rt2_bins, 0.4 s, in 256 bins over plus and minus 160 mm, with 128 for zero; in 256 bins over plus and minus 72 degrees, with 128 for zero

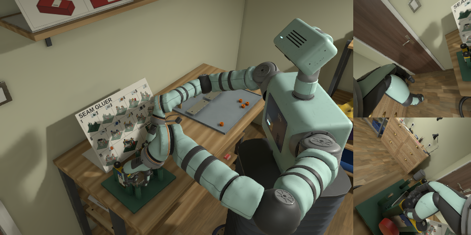R 524 -101 157, -1 0 -100, 59 81 -1, 18, tips 11 25 104, 20 56 105, 5 55 104. L 557 231 348, 0 0 -100, -100 0 0, 21, tips 13 -16 104, 13 -62 105, 5 -37 62. Base. Camera 463 763 992, -3 -79 -61, -100 4 0

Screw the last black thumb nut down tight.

0 127 129 128 128 128 45 246 128 126 129 129 129 129 128 129 128 128 128 128 128 128 128 189 128 128 128 128 128 128 128 128 128 128 128 128
